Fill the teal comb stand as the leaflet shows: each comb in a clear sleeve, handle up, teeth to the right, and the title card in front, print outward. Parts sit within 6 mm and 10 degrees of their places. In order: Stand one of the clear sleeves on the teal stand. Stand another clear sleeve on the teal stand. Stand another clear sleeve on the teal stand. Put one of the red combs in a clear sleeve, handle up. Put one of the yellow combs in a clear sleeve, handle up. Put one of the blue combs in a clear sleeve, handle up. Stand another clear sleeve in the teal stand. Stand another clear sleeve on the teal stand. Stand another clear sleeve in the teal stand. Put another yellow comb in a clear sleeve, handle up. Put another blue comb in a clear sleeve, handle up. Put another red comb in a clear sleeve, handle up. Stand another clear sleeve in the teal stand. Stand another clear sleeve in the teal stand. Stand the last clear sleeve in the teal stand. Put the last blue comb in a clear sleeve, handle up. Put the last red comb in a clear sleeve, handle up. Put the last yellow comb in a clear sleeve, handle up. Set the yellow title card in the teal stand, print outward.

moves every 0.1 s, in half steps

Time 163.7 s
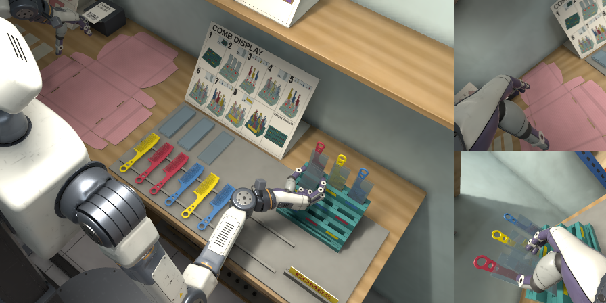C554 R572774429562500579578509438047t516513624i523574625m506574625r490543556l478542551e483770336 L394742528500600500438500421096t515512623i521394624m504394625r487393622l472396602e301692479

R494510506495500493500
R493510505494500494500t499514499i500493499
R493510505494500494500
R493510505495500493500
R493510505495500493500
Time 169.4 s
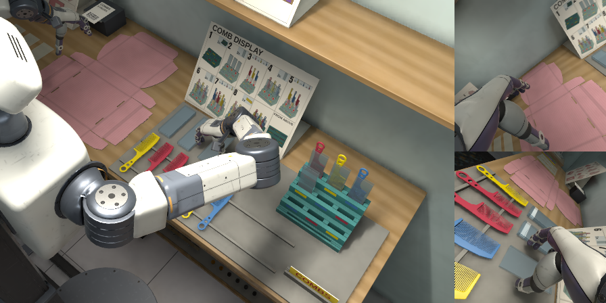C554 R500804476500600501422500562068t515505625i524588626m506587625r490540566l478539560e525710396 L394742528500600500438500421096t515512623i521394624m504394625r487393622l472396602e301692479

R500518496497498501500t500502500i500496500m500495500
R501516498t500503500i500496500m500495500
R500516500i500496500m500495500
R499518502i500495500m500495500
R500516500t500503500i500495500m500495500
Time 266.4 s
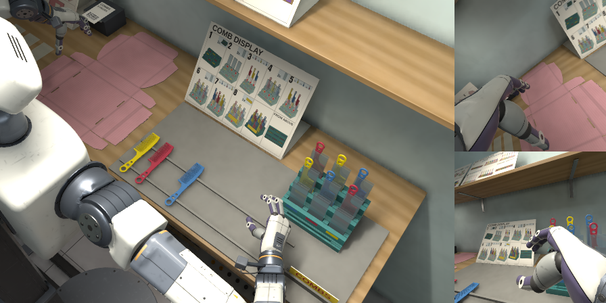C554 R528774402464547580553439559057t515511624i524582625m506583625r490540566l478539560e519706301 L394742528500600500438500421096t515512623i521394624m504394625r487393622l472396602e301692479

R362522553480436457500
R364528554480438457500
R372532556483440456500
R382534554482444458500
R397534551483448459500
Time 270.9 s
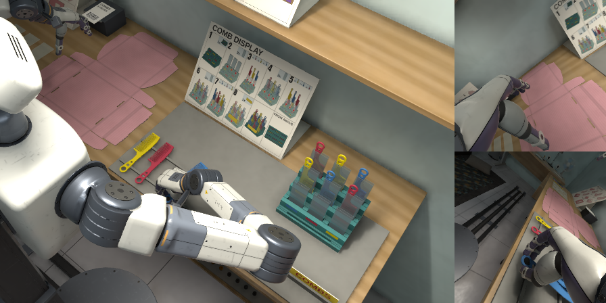C554 R468803428487599506422486561018t516528624i524561626m506561625r490541558l479541553e532725347 L394742528500600500438500421096t515512623i521394624m504394625r487393622l472396602e301692479

R524446477532534538500t501516496r499501498l500501498
R529446475530532537500
R533450477529530534500
R537450477528528533500r500502499
R542448477528528533500
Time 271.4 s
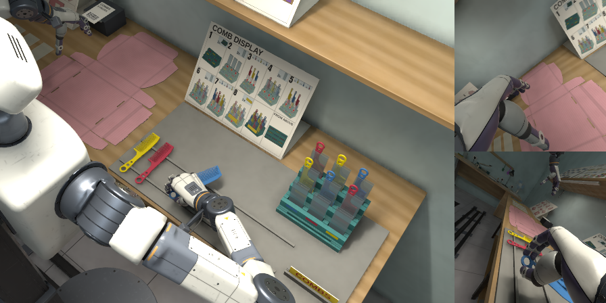C554 R474789423464586536450450570018t516528624i524561626m506561625r490542556l478542551e524725320 L394742528500600500438500421096t515512623i521394624m504394625r487393622l472396602e301692479

R547446476529528534500
R550444475529530534500
R564436471533534540500
R576426468539538546500
R591418465543544551500
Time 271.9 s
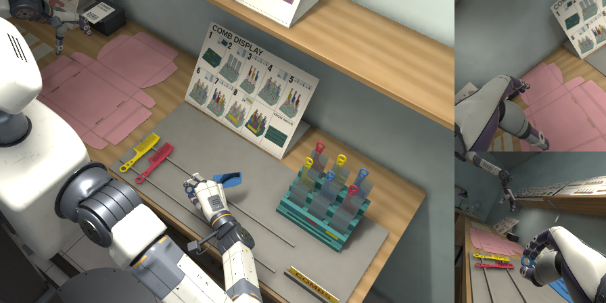C554 R488773417454560566488422562018t516528624i524561626m506561625r490543555l478542551e514723303 L394742528500600500438500421096t515512623i521394624m504394625r487393622l472396602e301692479

R601414464546548554500
R610414464548550558500e457512466
R614418466548550558500
R611422471548550558500
R609428475550552559500
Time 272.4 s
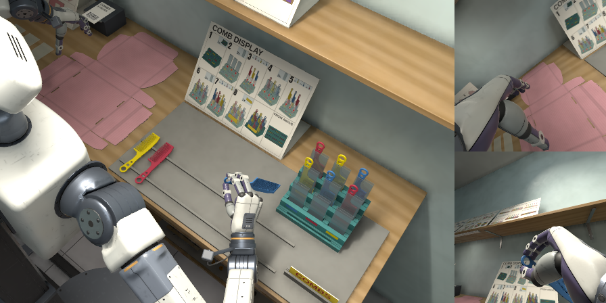C554 R515751410472510595546414522018t516528624i524561626m506561625r490543555l478542551e504726294 L394742528500600500438500421096t515512623i521394624m504394625r487393622l472396602e301692479

R604436484550552559500
R601442489550552559500
R594454499548550558500
R585466507548550558500
R568480516546548554500t500516496e414626592
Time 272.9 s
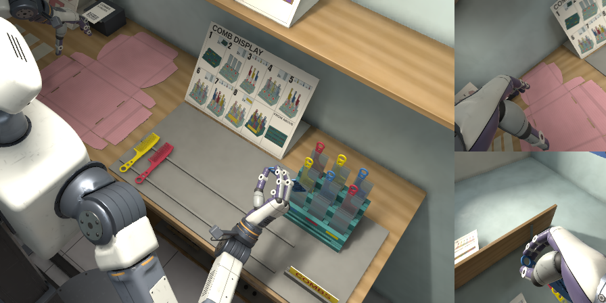C554 R540737408518468593579448466018t516528624i524561626m506561625r490543555l478542551e485750300 L394742528500600500438500421096t515512623i521394624m504394625r487393622l472396602e301692479

R552490521541542550500
R535498523533534540500
R525504520526528532500
R515506515518520521500
R508506511511512513500
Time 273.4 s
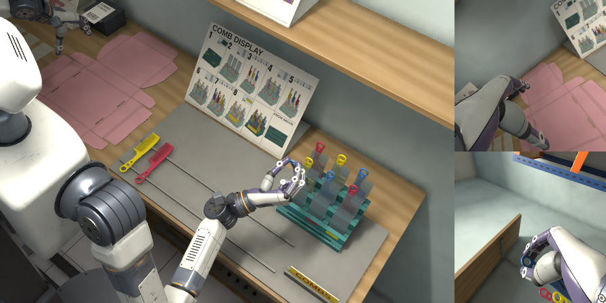C554 R550735412554457573576486436018t515528625i523561626m506561625r490543555l478542551e471769323 L394742528500600500438500421096t515512623i521394624m504394625r487393622l472396602e301692479

R503504506505506507500
hold
hold
hold
R502504496
R503508495
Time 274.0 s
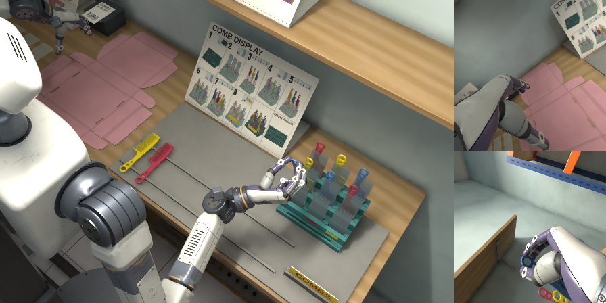C554 R551736413557457570574490434018t515528625i523561626m506561625r490543555l478542551e469771326 L394742528500600500438500421096t515512623i521394624m504394625r487393622l472396602e301692479

R501512494
R500514496
R498514499
R498512499
R501512503499500502500
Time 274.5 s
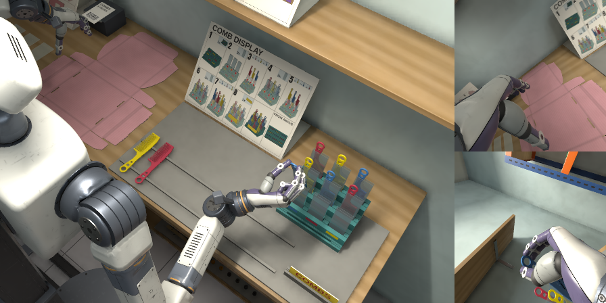C554 R551739412557457570574490434018t515528625i523561626m506561625r490543555l478542551e469770325 L394742528500600500438500421096t515512623i521394624m504394625r487393622l472396602e301692479

R503510504498500504500
R503506504
hold
hold
hold
R513496514486500509500
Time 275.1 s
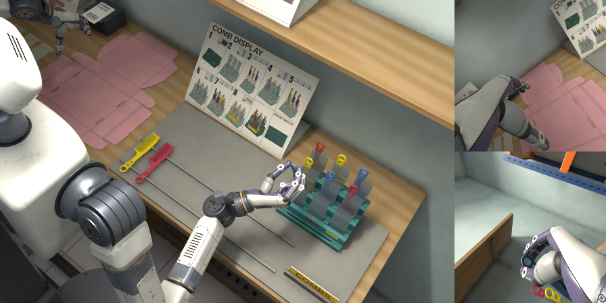C554 R552741413557459571574490434018t515528625i523561626m506561625r490543555l478542551e469771325 L394742528500600500438500421096t515512623i521394624m504394625r487393622l472396602e301692479

R524494527474500518500
R532496538467500523500e512506525
R531504539467500523500
R532518538470498522500
R529536534473498520500
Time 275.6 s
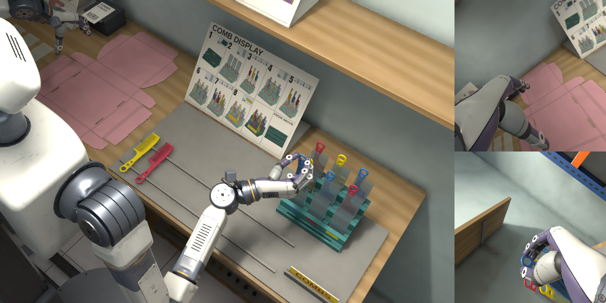C554 R558742421562486577576487437018t515528625i524561626m506561625r490543555l478542551e472772331 L394742528500600500438500421096t515512623i521394624m504394625r487393622l472396602e301692479

R520550522483500514500
R509562509
R500574500
R500578500
R500578500
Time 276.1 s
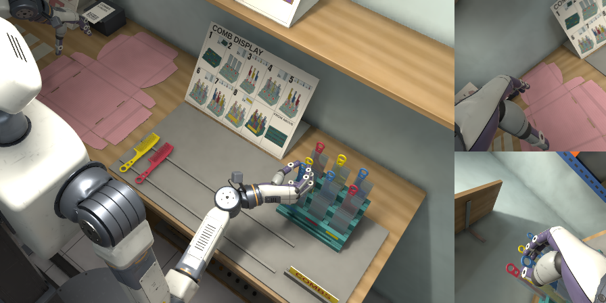C554 R561758424562496578577487438018t515528625i523561626m506561625r490543555l478542551e471772333 L394742528500600500438500421096t515512623i521394624m504394625r487393622l472396602e301692479

R502572501
R502556501
R500540500
R500522500
hold
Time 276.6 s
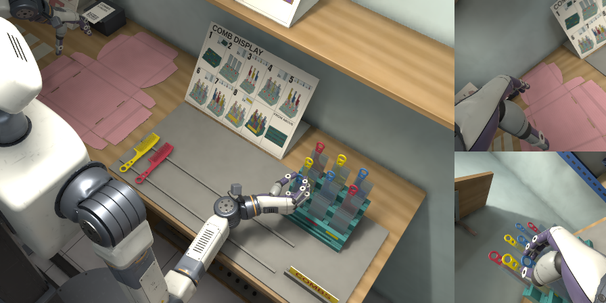C554 R561770424562495578577487438018t515528625i523561626m506561625r490543555l478542551e470773334 L394742528500600500438500421096t515512623i521394624m504394625r487393622l472396602e301692479

hold
hold
R500502500t501508498i499495499m500496499
R500504500t499500500i500499500m500499500
R500502500t500498500i500502500m500502500
R498500499t500496500i500504500m500504500
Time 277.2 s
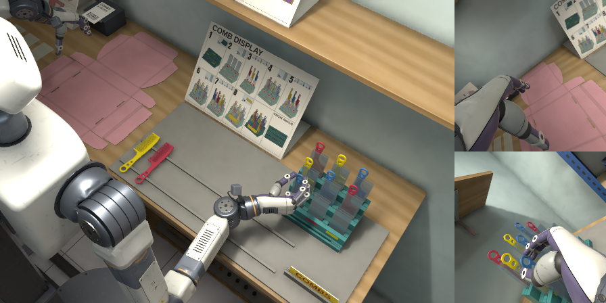C554 R561770424562496578577487438022t515526625i524563626m506562626r490543555l478542551e470773334 L394742528500600500438500421096t515512623i521394624m504394625r487393622l472396602e301692479

R497500496t500491499i500512499m500512499r500499502l500499501
R495498493t500489499i500515499m500514499r500496503l501498505
R485492481t500494500i500510500m500510500r500499505l500499504
R477488472499498497500i500504500r500499504l501498504
R478488470493492492500t500501500r500500506l500499504e502484446
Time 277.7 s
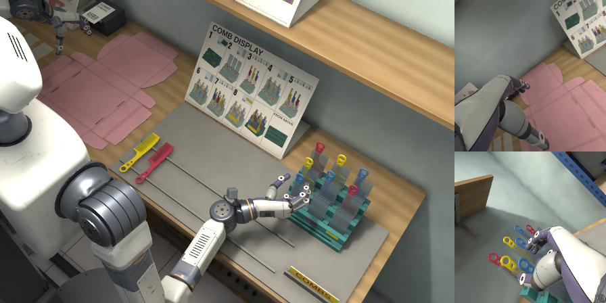C554 R558769420562496579578486438045t515516625i524577625m506576625r490541561l479539556e468772330 L394742528500600500438500421096t515512623i521394624m504394625r487393622l472396602e301692479

R481488476488482484500m501500500l501499504
R474488481480470473500r500500504
R458488484472460467500
R435490490466452459500
R412494498463446455500
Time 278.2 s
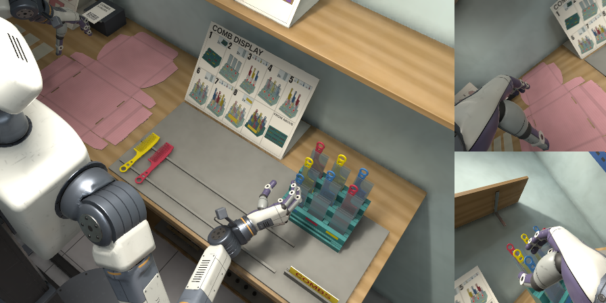C554 R546767417535502594584455470044t515517624i524577625m507576625r490540566l479539559e476761310 L394742528500600500438500421096t515512623i521394624m504394625r487393622l472396602e301692479

R392502510461442454500e578408426
R380508519461442454500e578414449
R374514527463444455500e571428470
R370518534462446457500
R367522540464446458500
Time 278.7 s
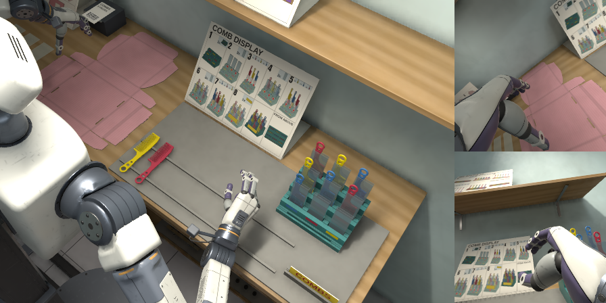C554 R515770422495529596562426525044t515517624i524577625m507576625r490540566l479539559e493743298 L394742528500600500438500421096t515512623i521394624m504394625r487393622l472396602e301692479

R366524541465446460500
R369528545465446460500
R370532548463446459500
R369534552463444459500
R372536551465444460500
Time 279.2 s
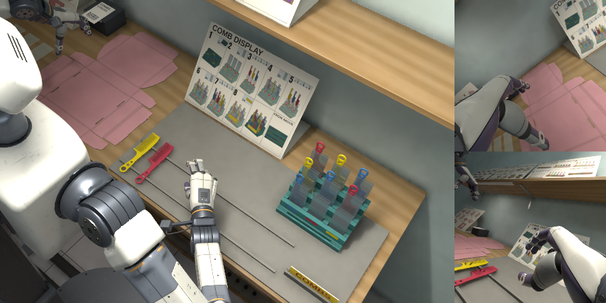C554 R482780433471561573514427567044t515517624i524577625m507576625r490540566l479539559e504740305 L394742528500600500438500421096t515512623i521394624m504394625r487393622l472396602e301692480

R387534548468448462500
R399532543469452465500
R412532541471454466500
R420532539471456469500e567488632
R425534537471454469500e553492638
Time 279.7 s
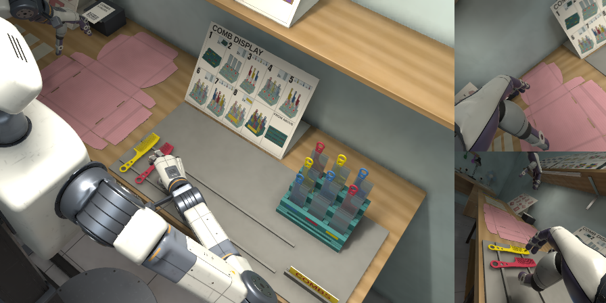C554 R459790441469585543467449579044t515517624i524577625m507576625r490540566l479539559e519740330 L394742528500600500438500421096t515512623i521394624m504394625r487393622l472396602e301692480

R425536537471450466500
R425542537466442461500
R439544533466442459500
R456540526468448462500
R474532515475458471500
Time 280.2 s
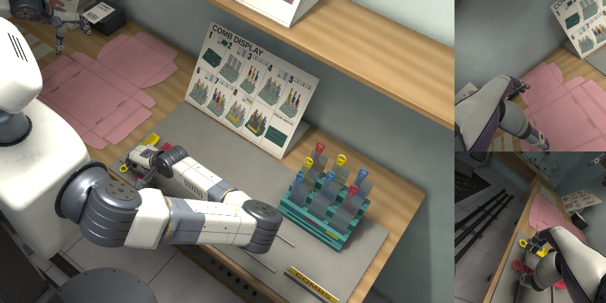C554 R445800448488599507424486563044t515517624i524577625m507576625r490540566l479539559e525735370 L394742528500600500438500421096t515512623i521394624m504394625r487393622l472396602e301692480

R485524508480468478500
R494516503486478483500
R496510503492486489500
R498506504496492495500
hold
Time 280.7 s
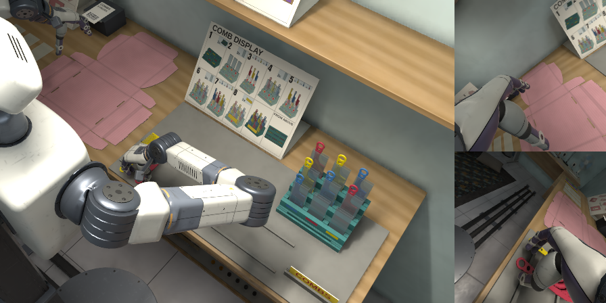C554 R444804448498600497414499552044t515517624i524577625m507576625r490540566l479539559e523731384 L394742528500600500438500421096t515512623i521394624m504394625r487393622l472396602e301692479

hold
hold
R500514500t500505500i500495500m500495500
R500530500499500497500
R500532500i500495500m500495500
R500522500t500504500i500495500m500495500
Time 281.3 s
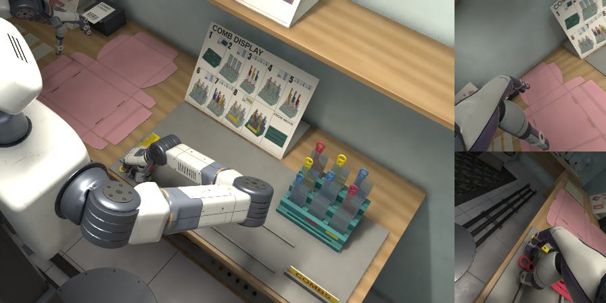C554 R444808448499600497414501552035t515522624i524572625m507571625r490540566l479539559e522733385 L394742528500600500438500421096t515512623i521394624m504394625r487393622l472396602e301692479

Ri500495500m500495500
R498504499t500504500i500495500m500495500
Rt500504500i500495500m500495500
Rt500504500i500495500m500495500
Rt500504500i500495500m500495500
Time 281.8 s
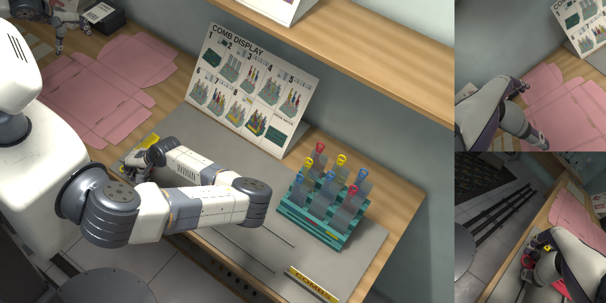C554 R444809448499600497414501552022t515527624i524564625m507564625r490540566l479539559e521734385 L394742528500600500438500421096t515512623i521394624m504394625r487393622l472396602e301692479

Rt500499500i500495500m500494500
Rt500504499i500499499m500498499
Rt501511498i499497499m499497498r500500498l500501499
Rt502518495i499496498m499496497r500500497l501500497
Ri499494498m499494497l501500497
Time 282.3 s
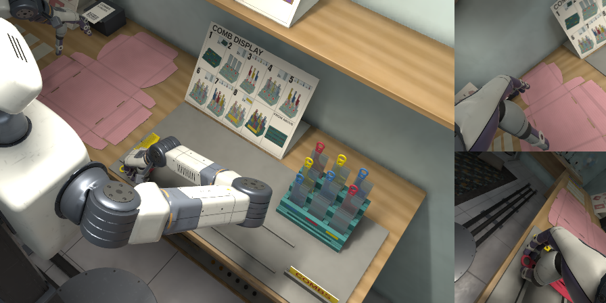C554 R444809448499600497414501552019t515529624i524563625m506562625r490540564l479539558e521734385 L394742528500600500438500421096t515512623i521394624m504394625r487393622l472396602e301692479

R502490501t501516496i499491498m500491497r500500497l501500497
R501482498501502503500t500514496i499490497r500500497
R502474496507510508500l500500498
R500474491515518515500i498492497r500500497l500500498
R508464481523530524500
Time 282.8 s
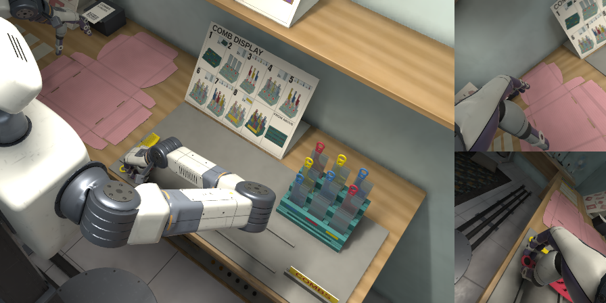C554 R444805448494600502418494557018t515528624i524561625m507561626r490540560l479539554e523734380 L394742528500600500438500421096t515512623i521394624m504394625r487393622l472396602e301692479

R517454473532538533500t502516495r500501497l500501498
R536440463540546540500
R553430452544550544500
R571426445547550544500t501516496r499501499l500501499
R582426440548548542500
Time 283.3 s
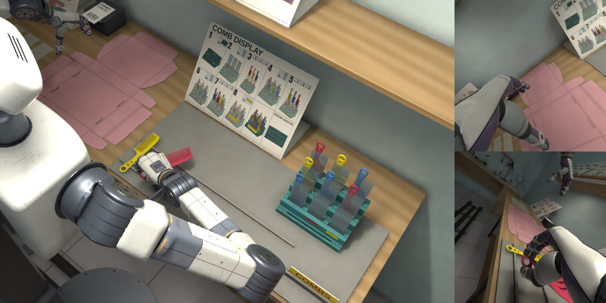C554 R453790440471587539452451573018t515529624i523562625m507561626r490541557l479540552e524738339 L394742528500600500438500421096t515512623i521394624m504394625r487393622l472396602e301692479

R593426437546546541500
R601424434546546541500i499493498r500501499l500501499e470444370
R609426436547544539500
R615430439545542538500
R617434443544538537500
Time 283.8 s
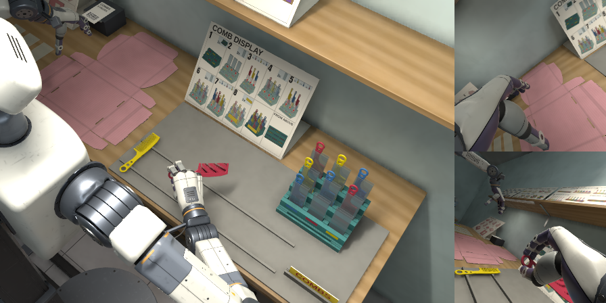C554 R477770426468553579499417556018t515529624i524562625m507561626r490542556l478542551e518725309 L394742528500600500438500421096t515512623i521394624m504394625r487393622l472396602e301692479

R617436443542536536500
R618438446542534536500
R621440445544534537500
R623442448544532537500
R624444451544532537500
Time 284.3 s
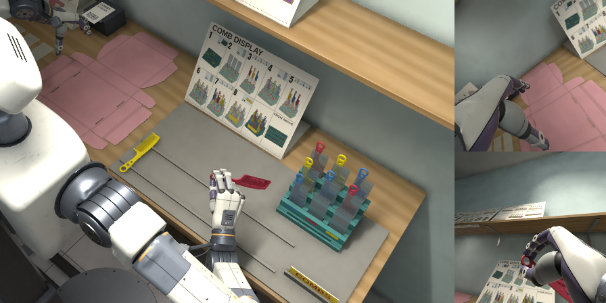C554 R506753413482514597537409520018t515529624i524562625m507561626r490542556l478542551e518715304 L394742528500600500438500421096t515512623i521394624m504394625r487393622l472396602e301692479

R627446455543532539500
R628450456543534542500
R631454459545534547500
R629458463548534551500
R629464472548536553500
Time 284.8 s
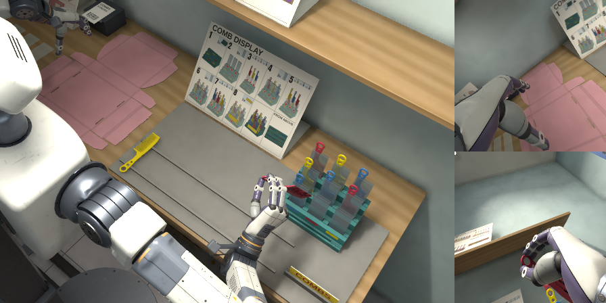C554 R538739403510476597567430476018t515529624i524562625m507561626r490542556l478542551e518716304 L394742528500600500438500421096t515512623i521394624m504394625r487393622l472396602e301692479

R621472482549536556500e499534518
R603486494547534557500
R582496504540530551500
R555506512532526542500
R535508515523520533500
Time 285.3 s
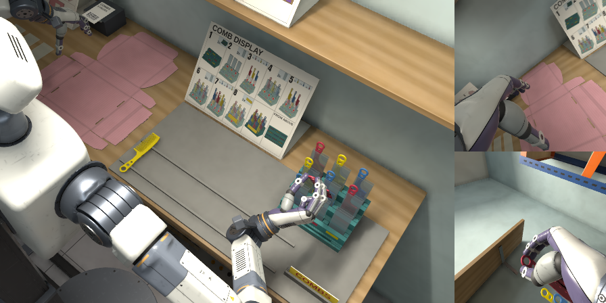C554 R562735400546457577576475440018t515529624i524562625m507561626r490542556l478542551e517726309 L394742528500600500438500421096t515512623i521394624m504394625r487393622l472396602e301692479

R520508513516514525500
R513506509509508516500
hold
R502502501501502503500
hold
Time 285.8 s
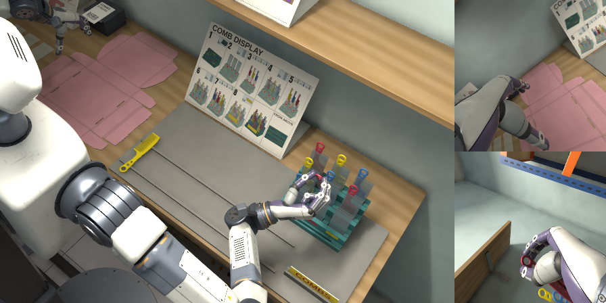C554 R565736402557457570574490434018t515529624i524562625m507561626r490542556l478542551e516732312 L394742528500600500438500421096t515512623i521394624m504394625r487393622l472396602e301692479

hold
R499504497
R498508495
R499510490
R499510490
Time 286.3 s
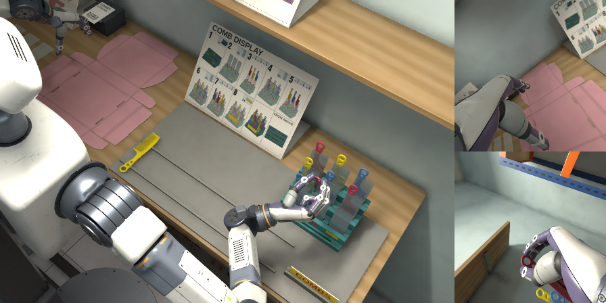C554 R565737401557457570574490434018t515529624i524562625m507561626r490542556l478542551e516732312 L394742528500600500438500421096t515512623i521394624m504394625r487393622l472396602e301692479

R498512495
R499514497
R498514499
R498514499
R501512503499500502500
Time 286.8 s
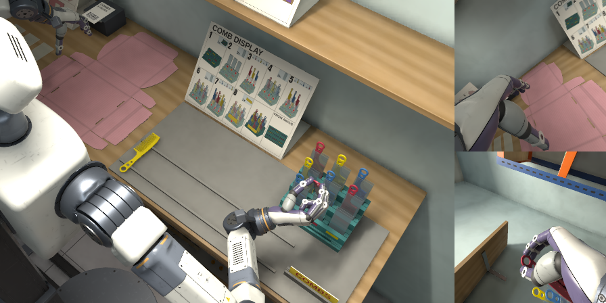C554 R564740400557457570574490434018t515529624i524562625m507561626r490542556l478542551e515733312 L394742528500600500438500421096t515512623i521394624m504394625r487393622l472396602e301692479

R503510504496500503500
R503504504496500503500
Rt500516495m499491496r500501500
hold
hold
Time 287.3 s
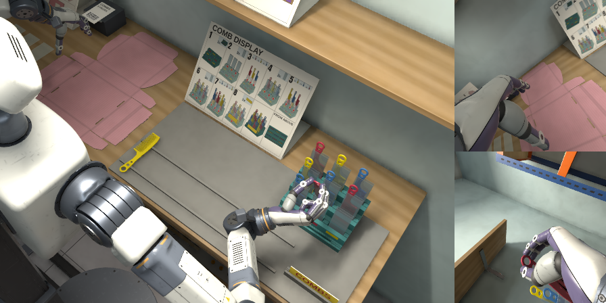C554 R565741401558460571574489434018t515529624i524562625m506561626r490543556l478542551e515733312 L394742528500600500438500421096t515512623i521394624m504394625r487393622l472396602e301692479

R508496511492500507500
R517494523481500515500
R524494531474500518500
R527498530474500518500
R529506531473502520500
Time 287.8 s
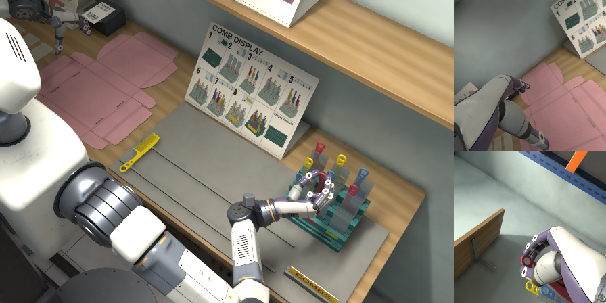C554 R569741407561478576575488435018t515529624i524562625m506561626r490543556l478542551e517730312 L394742528500600500438500421096t515512623i521394624m504394625r487393622l472396602e301692479

R529514531473502520500
R527514530477500517500
R521522528481500515500e510498515
R514540517488500509500
R505560507
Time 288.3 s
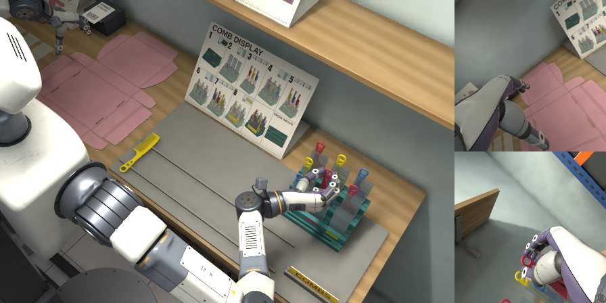C554 R575748413563498577577487437018t515529624i524562625m506561626r490543556l478542551e519730315 L394742528500600500438500421096t515512623i521394624m504394625r487393622l472396602e301692479

R502576501
R500580500
R500578500
R500570500
R500556500
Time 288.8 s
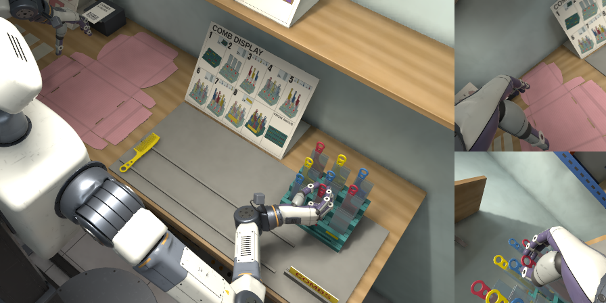C554 R575766413563498577577487437018t515529624i524562625m506561626r490543556l478542551e515740319 L394742528500600500438500421096t515512623i521394624m504394625r487393622l472396602e301692479

R500540500
R500522500
hold
hold
Rt500512497i499495499m500493497
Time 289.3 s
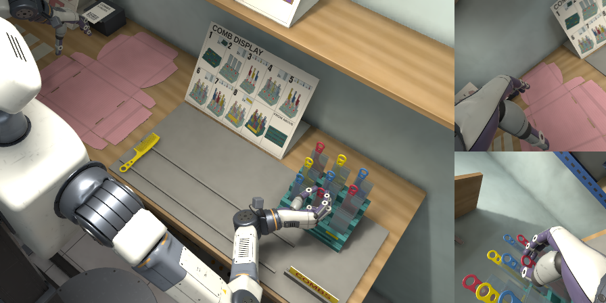C554 R575770413563498577577487437018t515529624i524562625m506561626r490543556l478542551e513743321 L394742528500600500438500421096t515512623i521394624m504394625r487393622l472396602e301692479

R503504499t500504499i500498500m500498499
Rt500499500i500501500m500501500
R501502498t500497500i500503500m500503500
R497500496t499495500i500505500m500505500
R493498492t499487499i500514499m500515499r500498503l500498504
